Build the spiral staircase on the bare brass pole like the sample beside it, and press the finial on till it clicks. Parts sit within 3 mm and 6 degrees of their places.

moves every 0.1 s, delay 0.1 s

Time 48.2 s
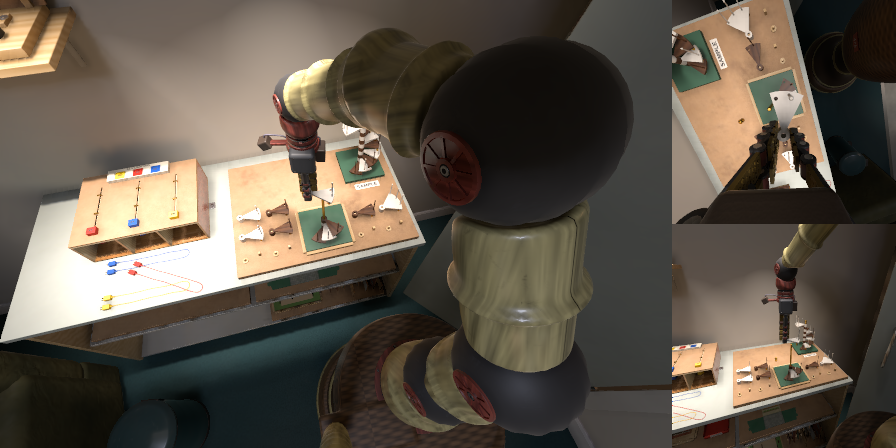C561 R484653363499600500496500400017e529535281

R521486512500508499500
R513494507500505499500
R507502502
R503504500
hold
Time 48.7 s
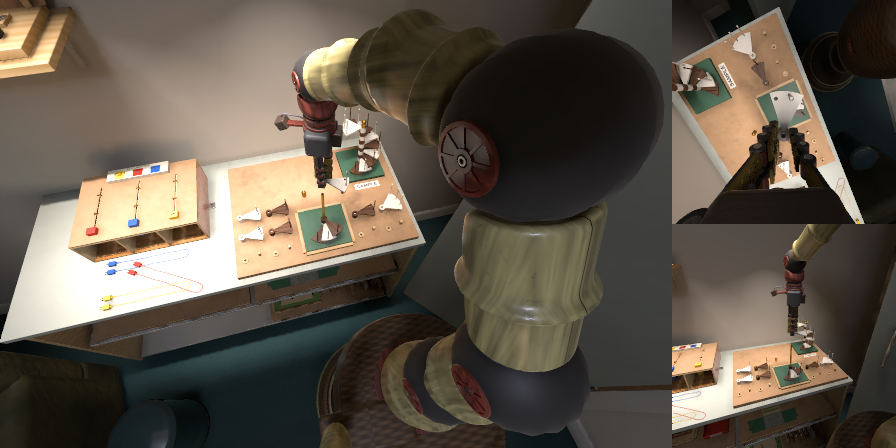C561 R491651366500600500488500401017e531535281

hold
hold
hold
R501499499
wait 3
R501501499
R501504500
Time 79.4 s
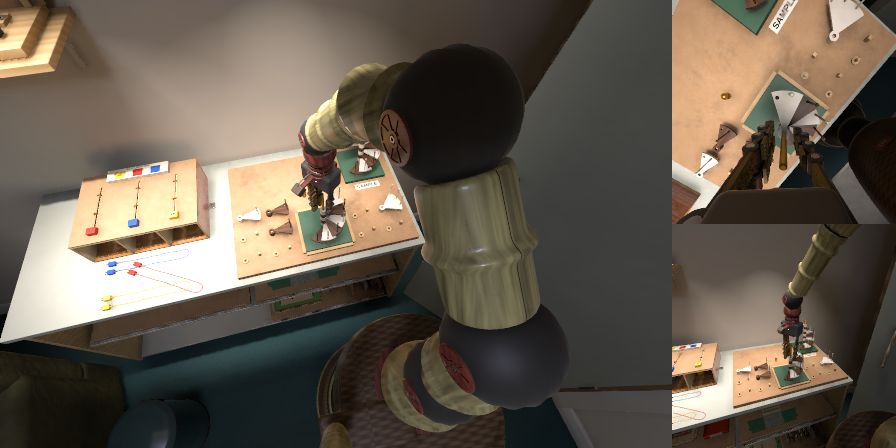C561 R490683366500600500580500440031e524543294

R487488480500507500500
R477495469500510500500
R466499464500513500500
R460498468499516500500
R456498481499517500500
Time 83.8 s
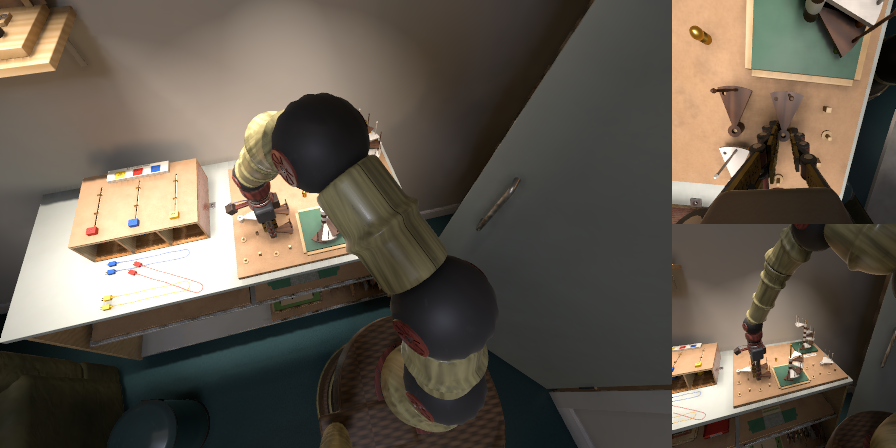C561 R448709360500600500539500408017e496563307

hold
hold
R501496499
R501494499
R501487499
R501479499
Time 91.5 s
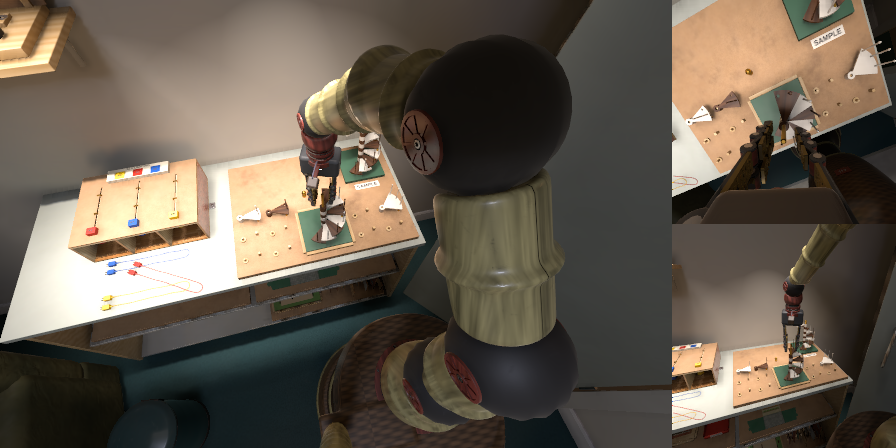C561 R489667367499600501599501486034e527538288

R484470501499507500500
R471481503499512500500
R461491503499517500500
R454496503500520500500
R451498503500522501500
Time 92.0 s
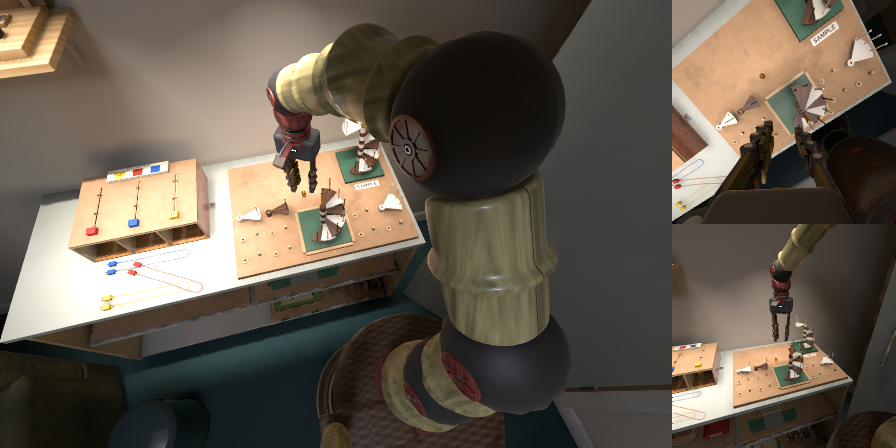C561 R473658368500600500593500462034e521539289

R450499503500523501500
R449501503500523501500
R449508503500523501500
R449518503500523501500
R449530504500522501500
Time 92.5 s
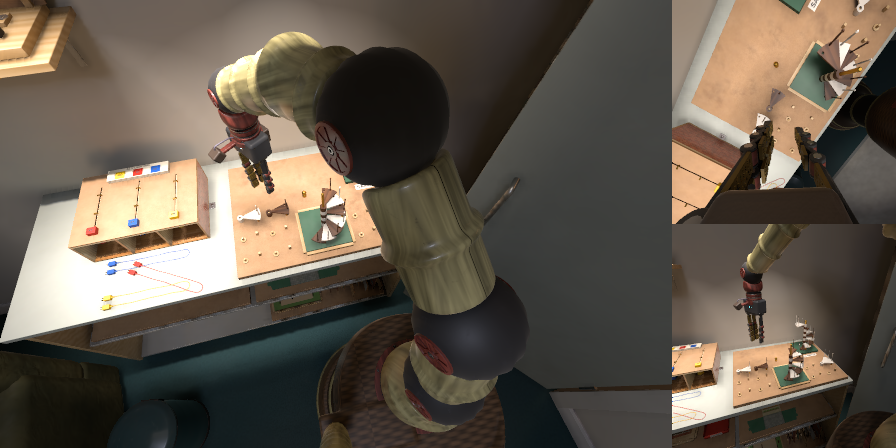C561 R445662370501600500569499428034e506547298

R450540504501522501500
R455546503501520502500
R463546502501517502500
R475539501500512502500
R485529501500508501500
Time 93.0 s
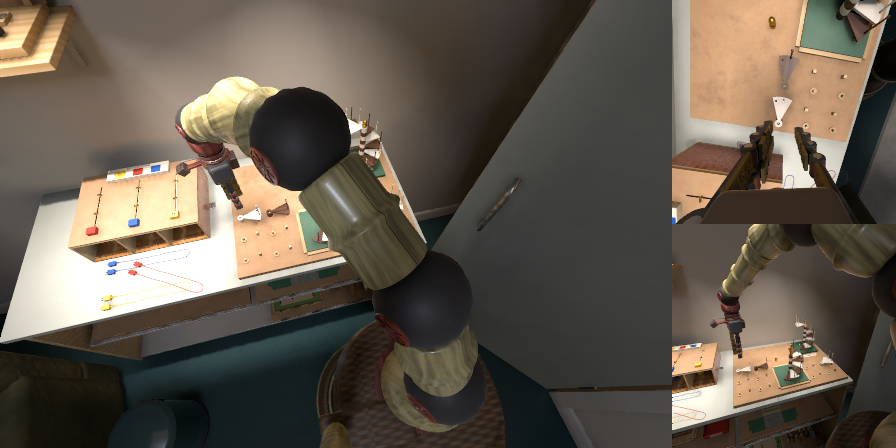C561 R424685371501600499542499409034e489563307

R494516500
R500507499501501501500
R502501499
hold
hold
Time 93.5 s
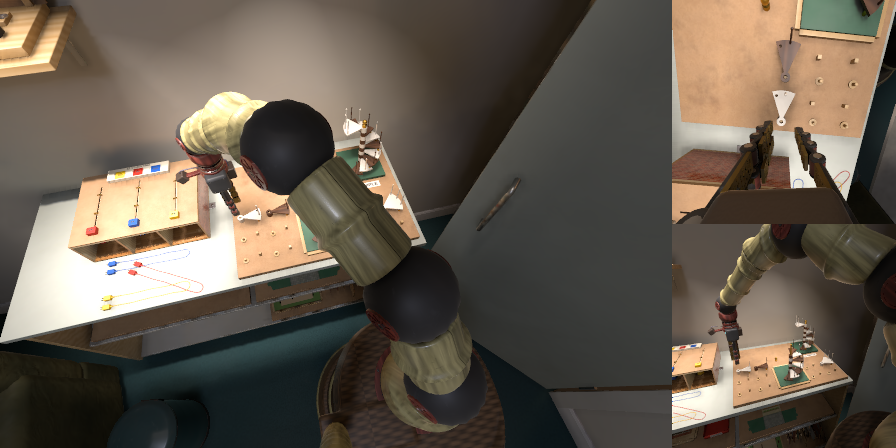C561 R421690372500600500539500408034e487566309

hold
hold
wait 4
R502497499
hold
hold
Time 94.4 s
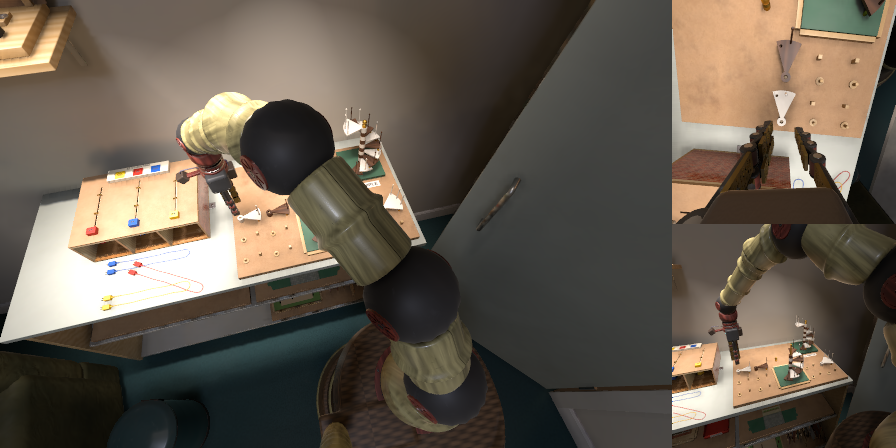C561 R422690372500600500539500408034e487566308

hold
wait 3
R501501499
R500506500
R500514501
R499521502
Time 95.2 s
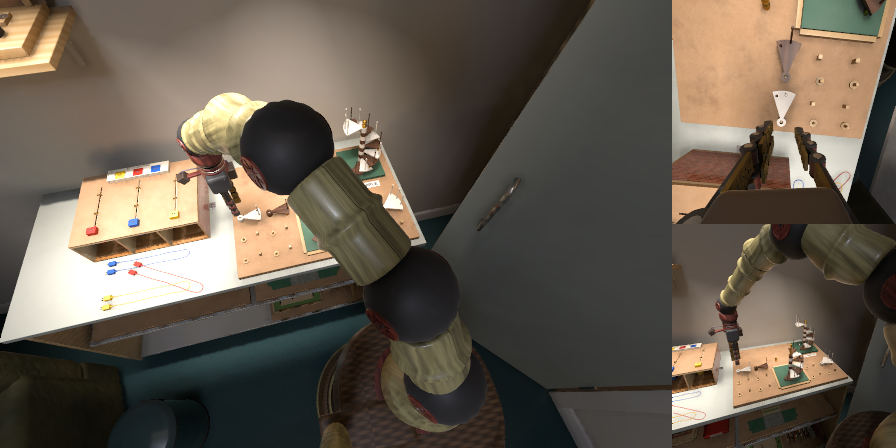C561 R421692372500600500539500408034e486568310

R500527501
R500528500
R501524499
R501518499
R501510499
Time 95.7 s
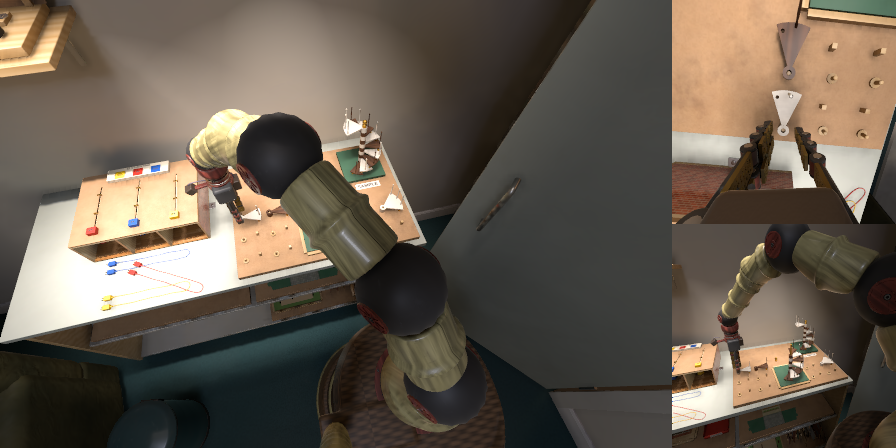C561 R421707372501600500539500408034e482575313

R502505499500500501500
R501501499
hold
R501498499
R501498499500500500466
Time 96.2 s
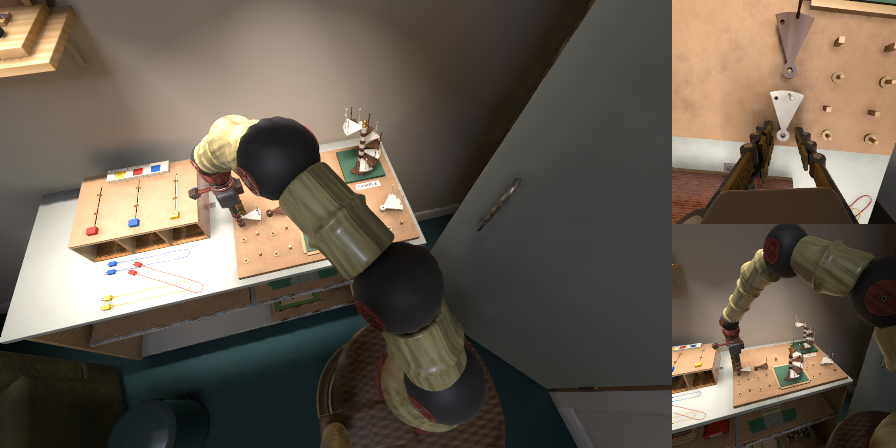C561 R421709372500600500539500408034e482576314

hold
hold
hold
hold
hold
hold
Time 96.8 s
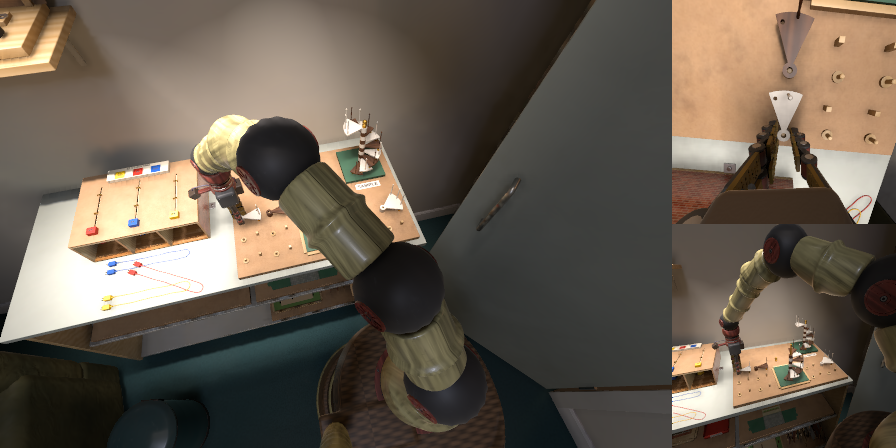C561 R421709372500600500539500408018e482576314

hold
hold
hold
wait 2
R502496499
R502492499
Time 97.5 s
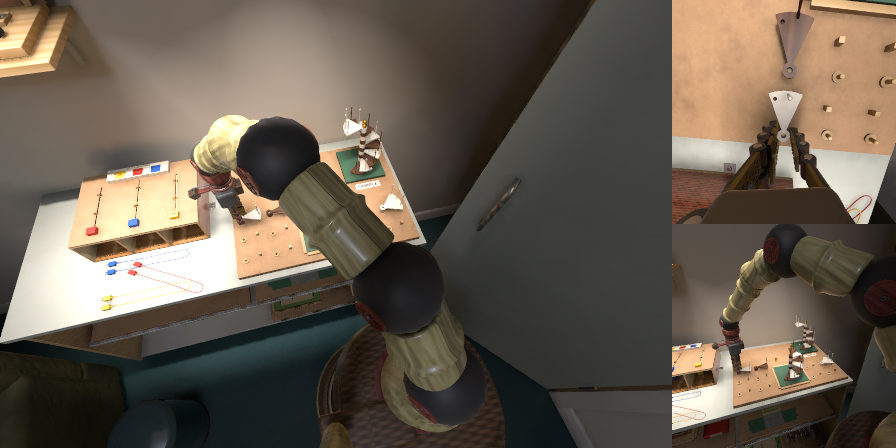C561 R421709372500600500539500408017e482576313

R501484499
R501476499
R504465499501498500500
R509456499500496500500
R518449498500490500500
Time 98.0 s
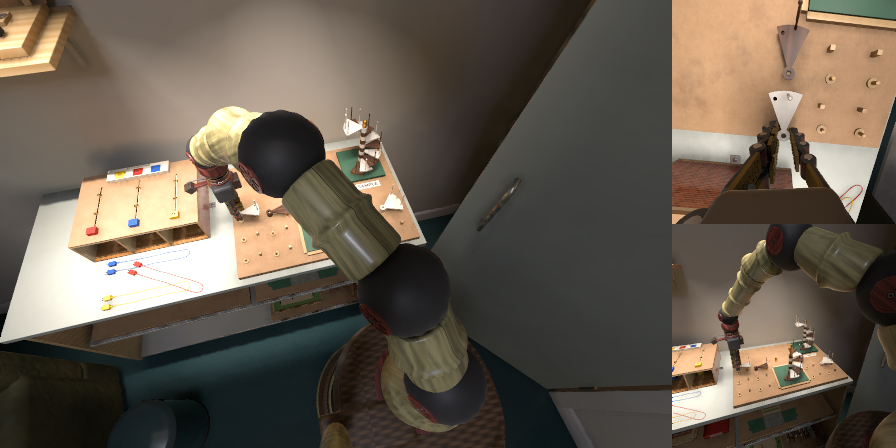C561 R422698372500600501541501409017e487568310

R527448496499484500500
R537447496500477499500
R546448495500472499500
R550448495500469499500
R552448495499468499500
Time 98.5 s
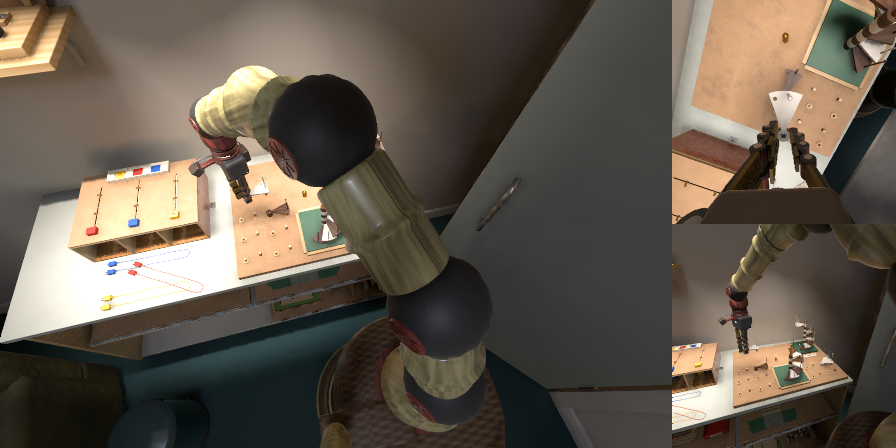C561 R439672371499600501571501430017e504550299

R552452495499468498500
R551459494499468498500
R551470494500468498500
R552480495500467499500
R552490495500468499500
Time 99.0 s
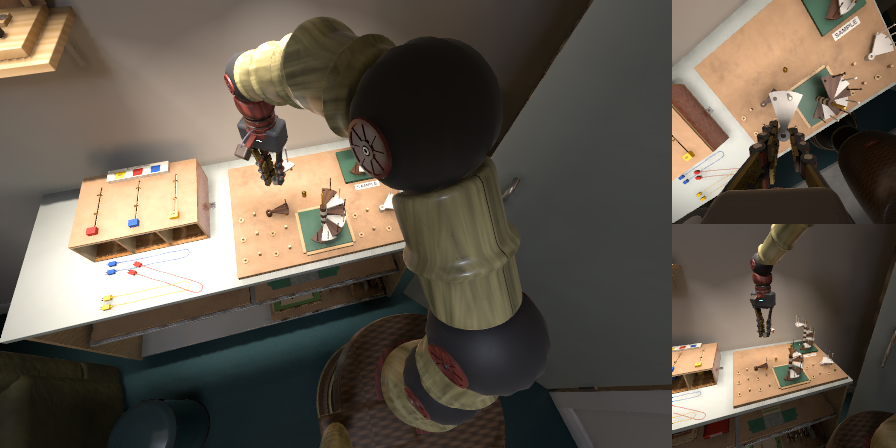C561 R465651369499600500598501481017e521538288

R551495495500469498500
R546498495500472498500
R538499496499477499500
R526500497499484499500
R516501498500490499500
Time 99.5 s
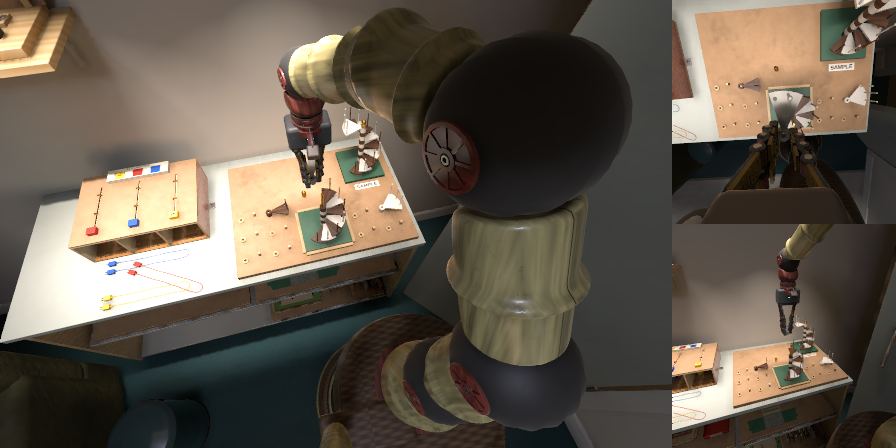C561 R488650367500600499595501531017e530535282

R508503499501495499500
R503505499
hold
R502500499
hold
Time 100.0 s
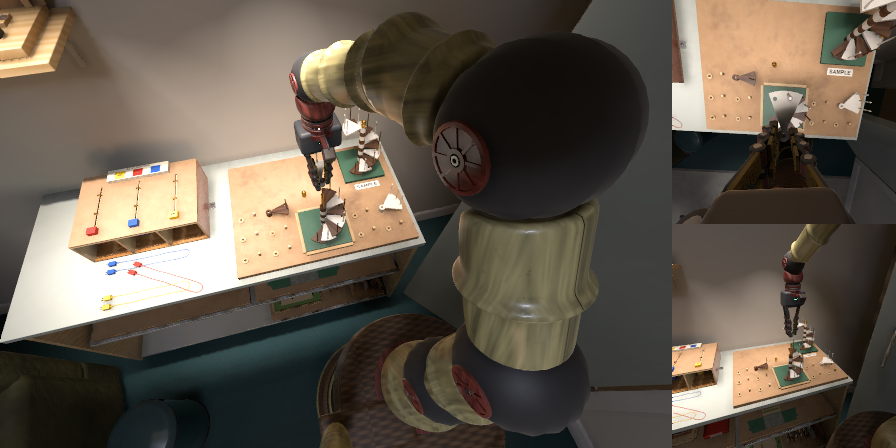C561 R490652367501600500593499536017e530535282

hold
hold
hold
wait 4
R501501499
R501505499
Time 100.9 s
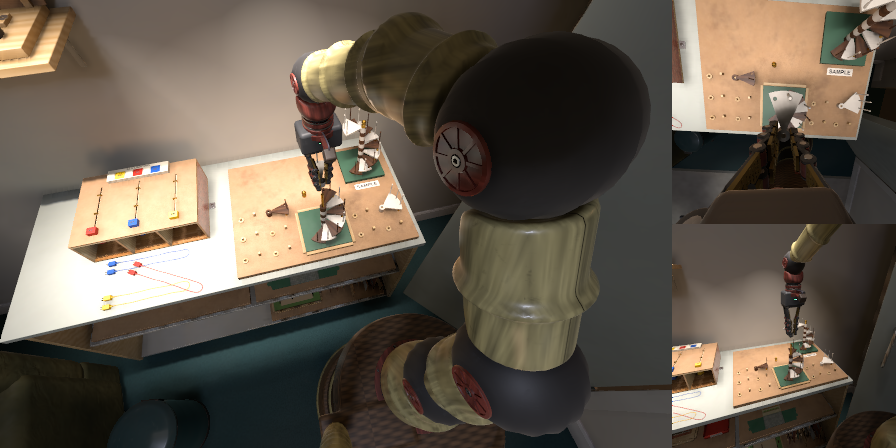C561 R490652367501600500594499535017e530535282

R501510499
R501513499500500501500
R501514499
R501512499
R501509499
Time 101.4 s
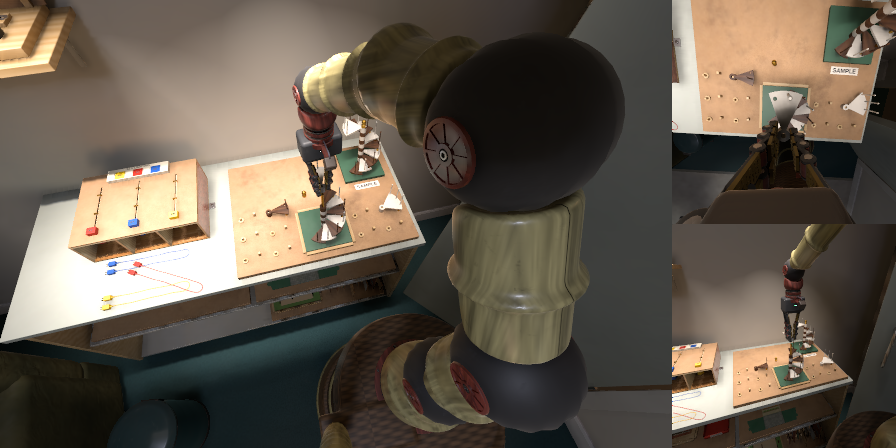C561 R490659366500600499594500535017e529537285

R502506499
R502503499
R501502499
R501502499
R501503499
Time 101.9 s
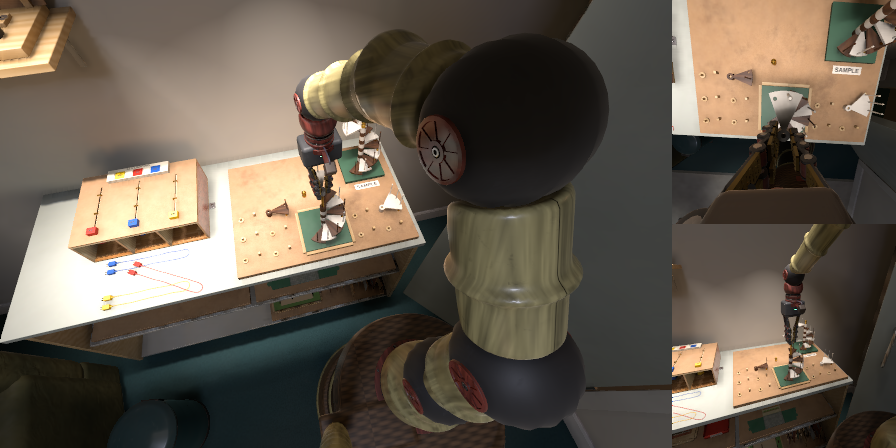C561 R490662366500600499594500535017e528538286

R501503499
R502504499
R502507499
R501510499
R501519499
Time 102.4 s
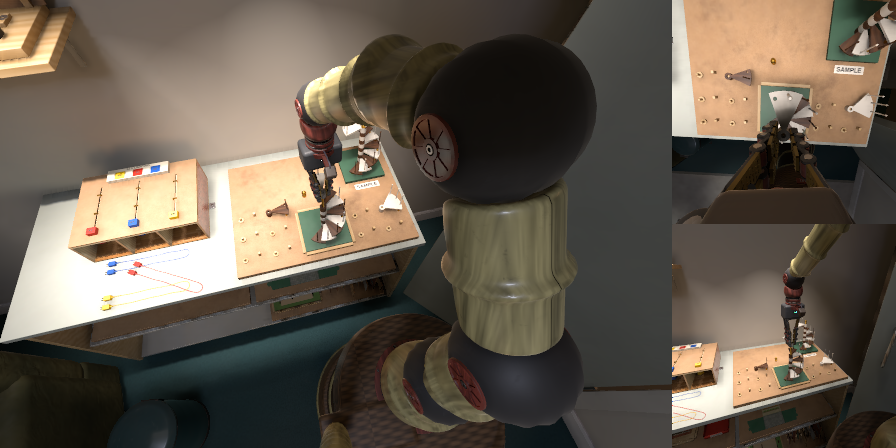C561 R490666367500600499594500535017e528539288

R501526499
R501523499
R501514499
R502505498
hold
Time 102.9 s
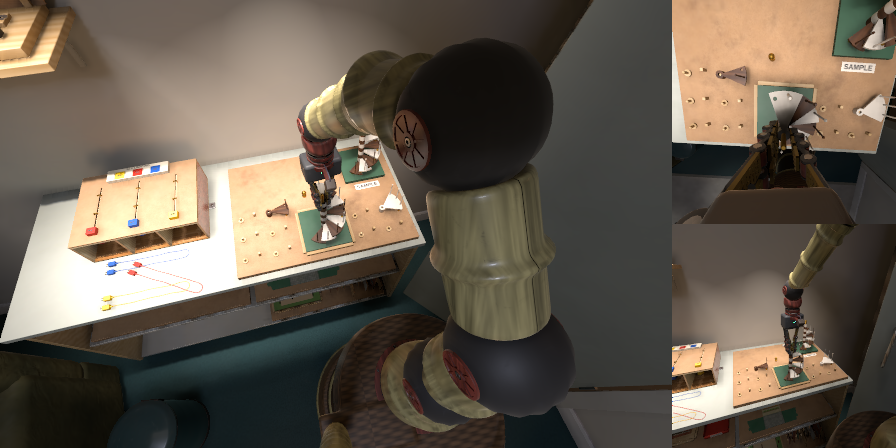C561 R490676366500600499594500535017e526541292

R501498499
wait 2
R501499499
R501500499
R501501499
R501502499
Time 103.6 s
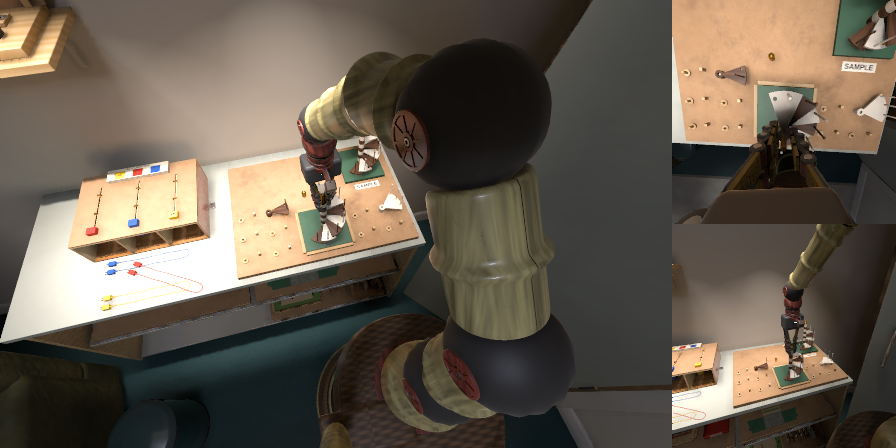C561 R490676366500600500594500535017e525542292

R501502499
R501501499500500500513
hold
hold
hold
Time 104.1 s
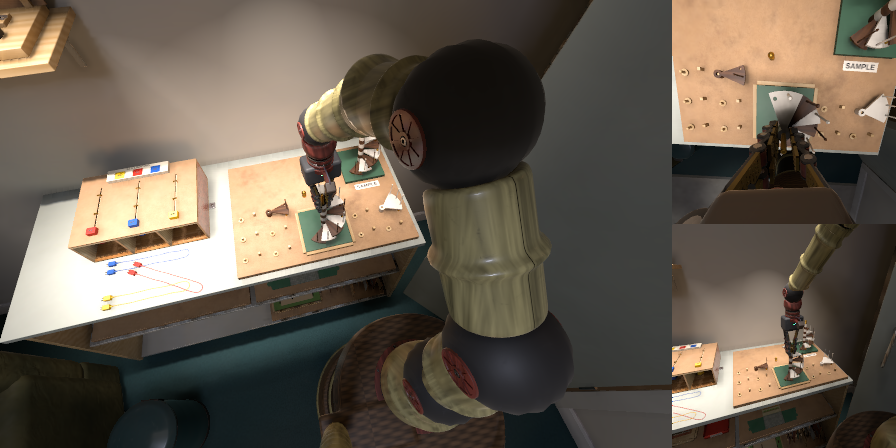C561 R490678366500600499594500535018e525542293

hold
hold
hold
hold
R502496499500500500504
R502491499
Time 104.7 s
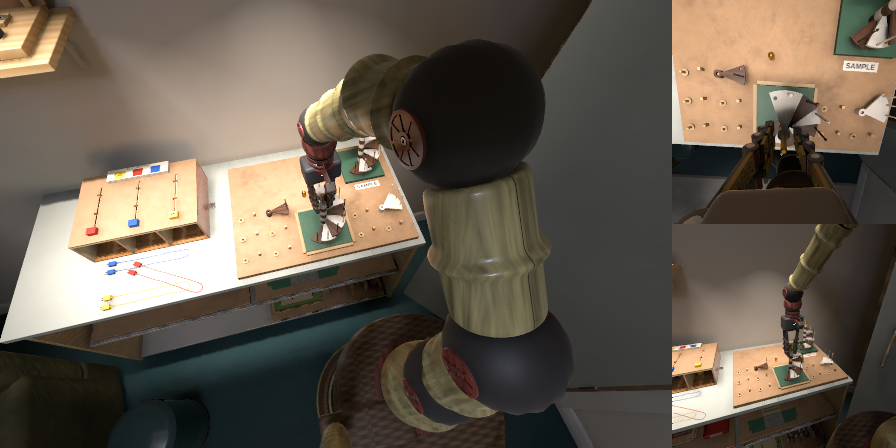C561 R490677366500600499594500535030e525542293

R501480499
R500470500500501500500
R497460500500504500500
R492457502500509500500
R482463504500518500500
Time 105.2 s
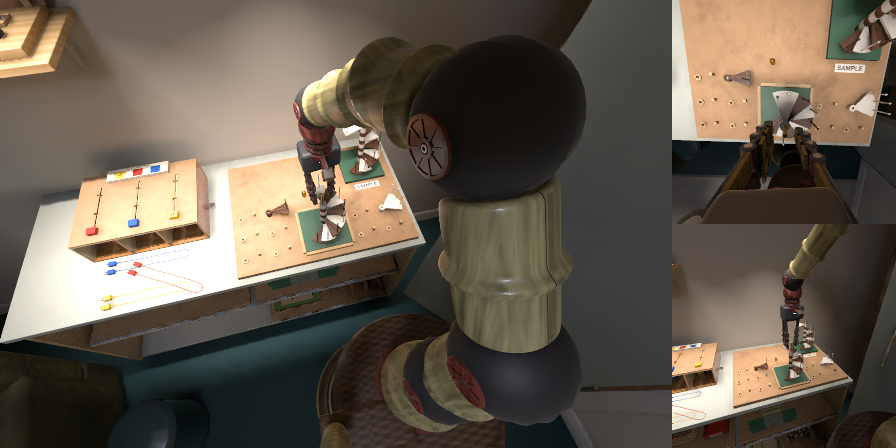C561 R488662367500600500596500529034e527538286

R472473507500527501500
R464486509499534501500
R460496510499539500500
R459510509500541500500
R459521509501541501500
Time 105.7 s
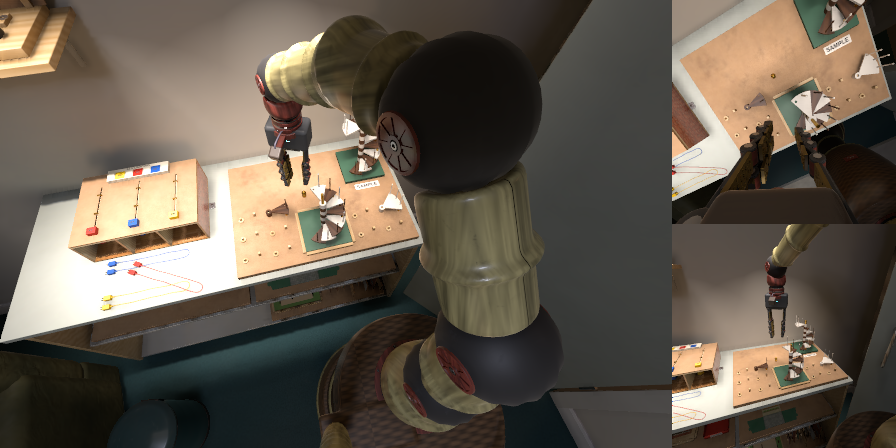C561 R469656372501600499595499468034e519541292

R459534509501541501500
R460544510500541501500
R463551509500538501500
R467551508501533502500
R477543505501524502500
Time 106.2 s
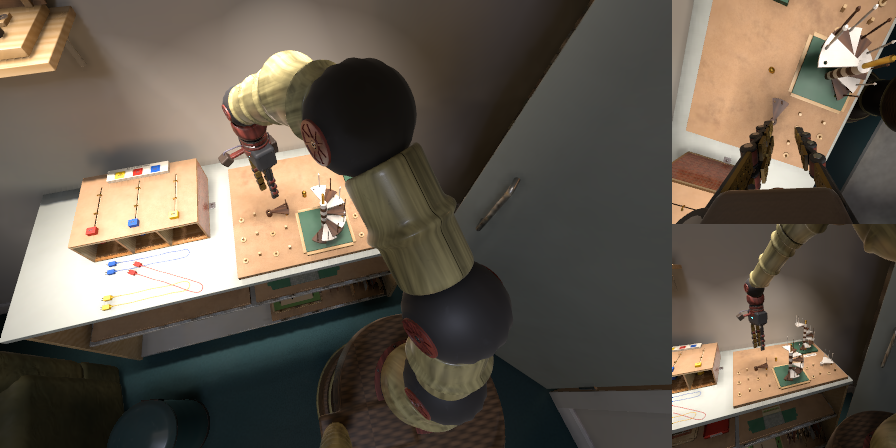C561 R448680377501600499552499415034e503555306

R487533502501515501500
R495519500501508501500
R499509499
R501501500
hold
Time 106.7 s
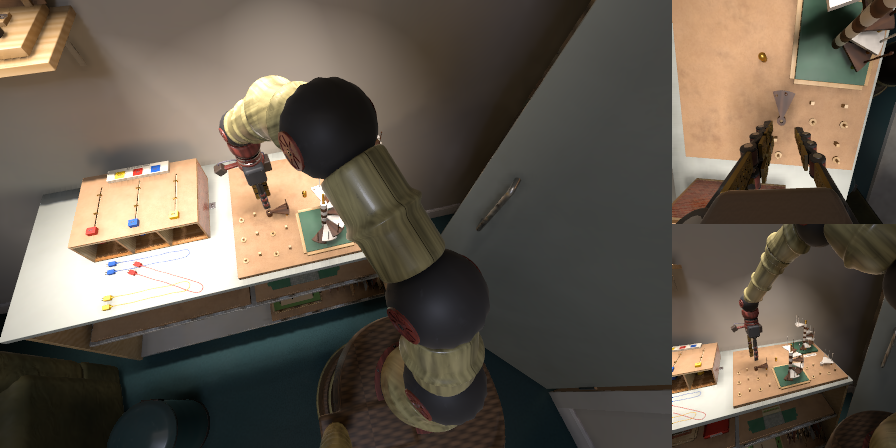C561 R444690378500600500539500408034e498560310

hold
R501499499
hold
hold
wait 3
R501501500
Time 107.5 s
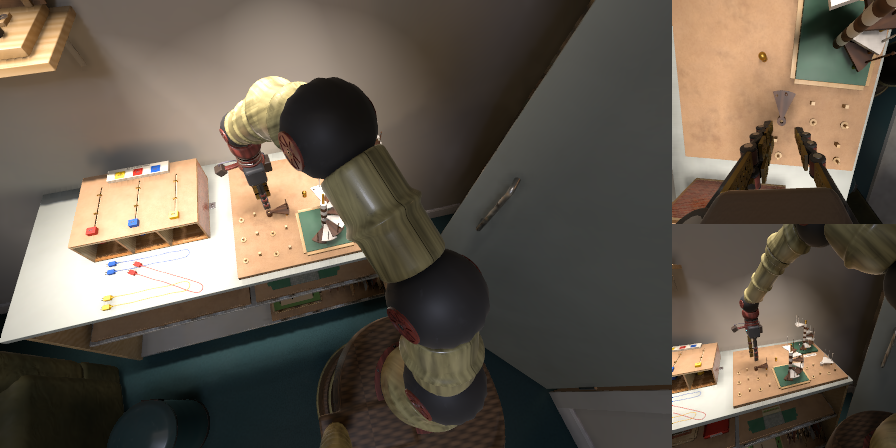C561 R444690378500600500539500408034e499560310

R501505500
R501514500
R500521501
R500527501
R500528501
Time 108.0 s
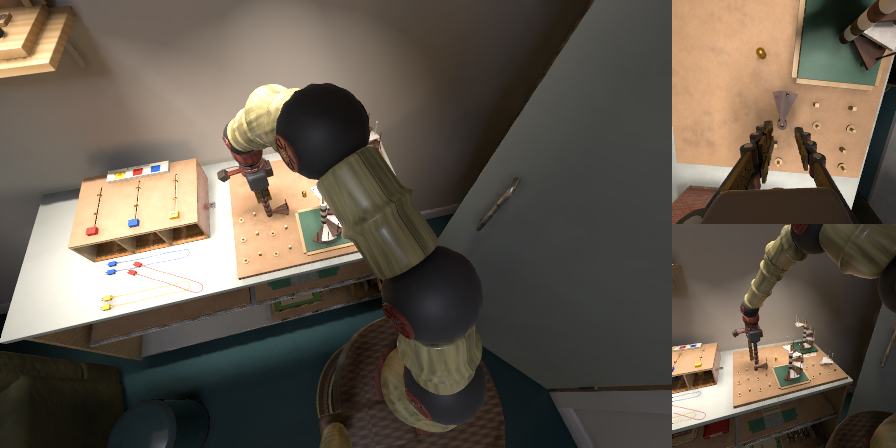C561 R444701378500600500539499408034e496565313

R501525499
R501518499
R502510499
R501505499
hold
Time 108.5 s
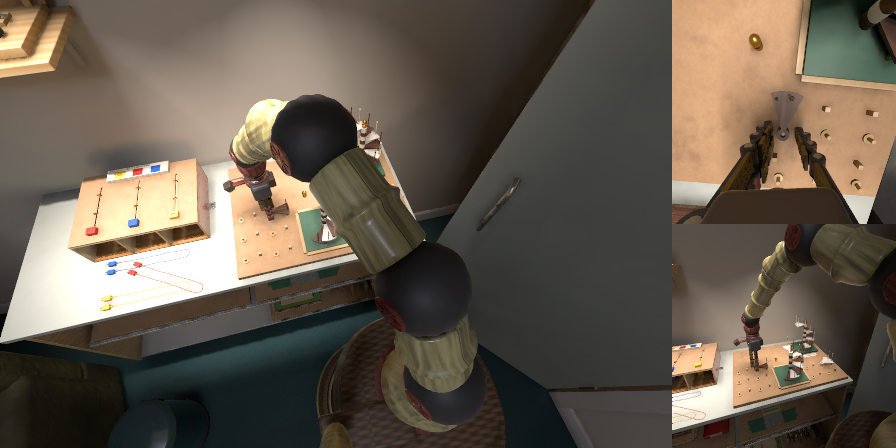C561 R444709378500600500539500408034e494570316

R501499499
R501498499500500500466
hold
hold
hold
hold
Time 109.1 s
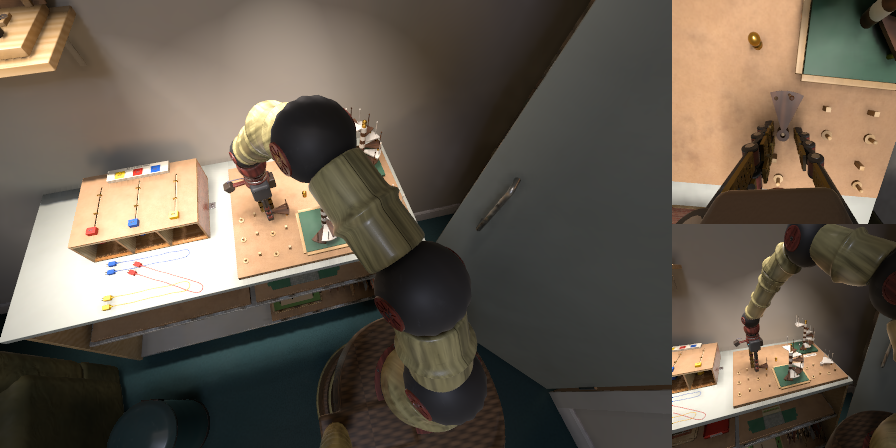C561 R444709378500600500539500408024e494571316

hold
hold
hold
hold
hold
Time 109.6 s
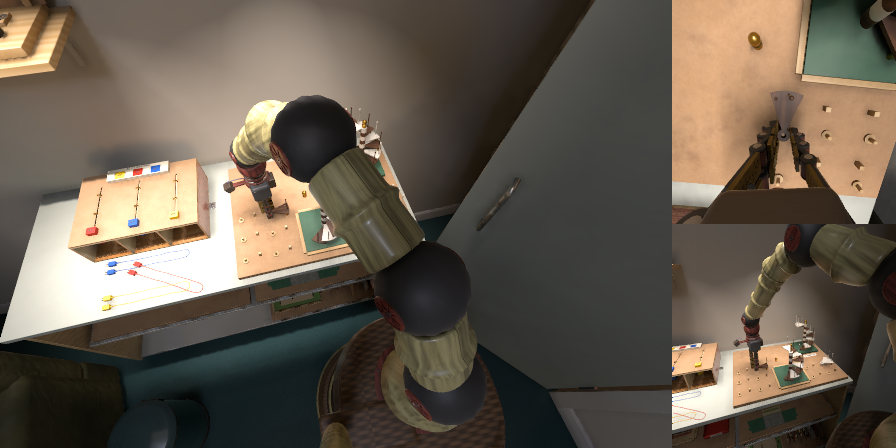C561 R444709378500600500539500408017e493571316

hold
hold
R502495499
R502490499
R502478499
R502465499500498501500
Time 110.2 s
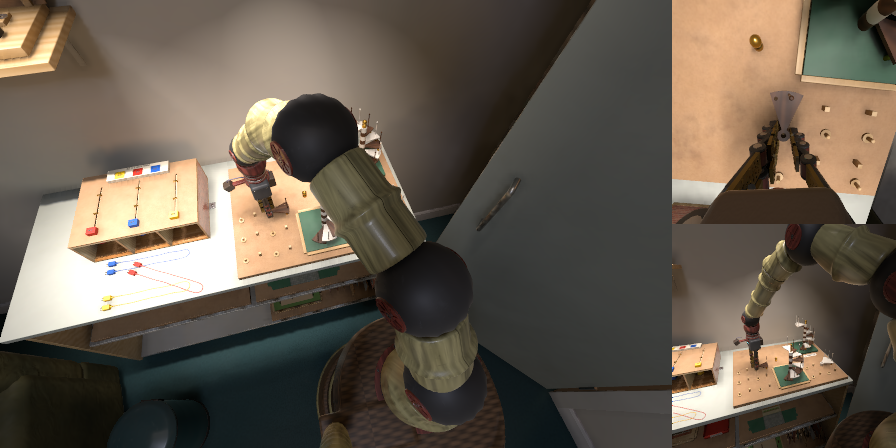C561 R444704378500600500539500408017e495568314

R506451497501493500500
R512443496500487500500
R520439494500477500500
R527438493500467499500
R532438491500460499500
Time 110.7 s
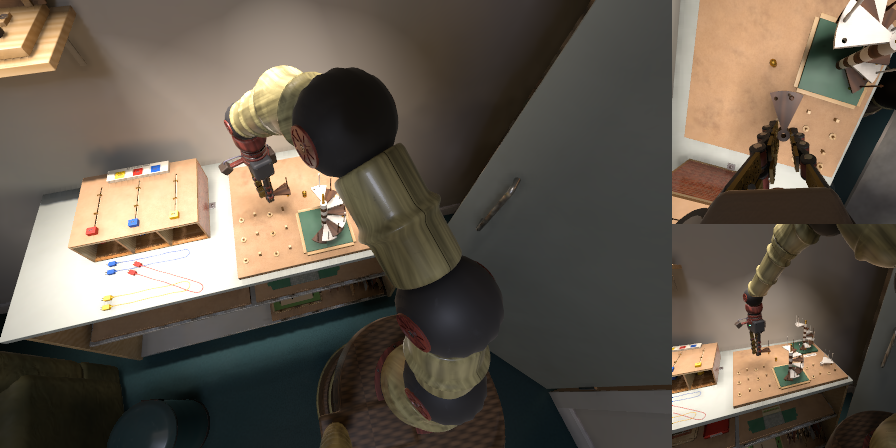C561 R451677376499600501567501425017e506552304

R535439490499457499500
R536444490499456499500
R536452490500455498500
R536467490500455498500
R536480490500455499500
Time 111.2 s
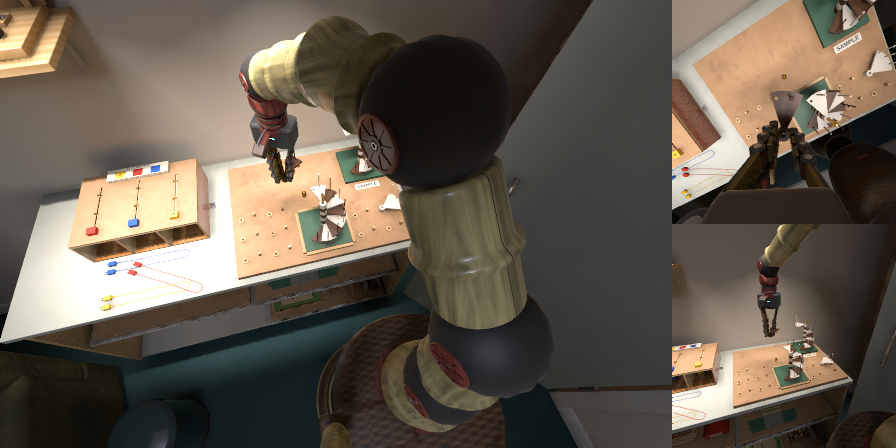C561 R469651372499600501600501496017e521539290

R536491490500456499500
R536496490500456499500
R534498491500458499500
R531498491500462499500
R524499493500471499500
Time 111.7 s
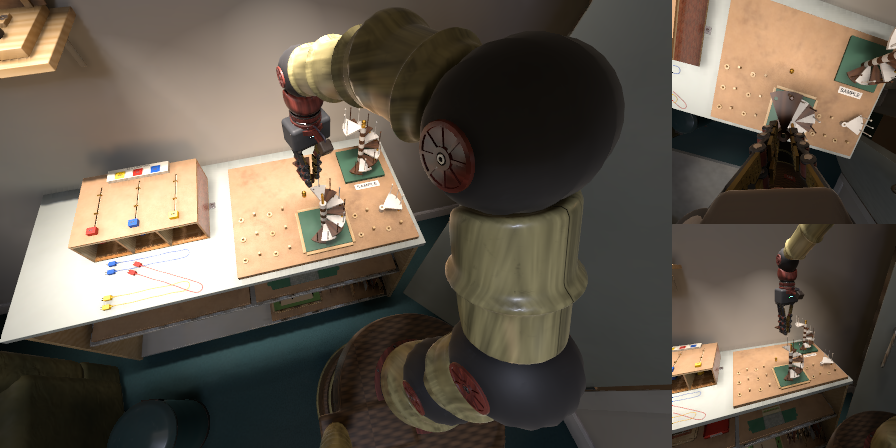C561 R486649367499600500575501567017e529535282

R516500495500481499500
R508503498500490499500
R504505498
R502504499
R501500499
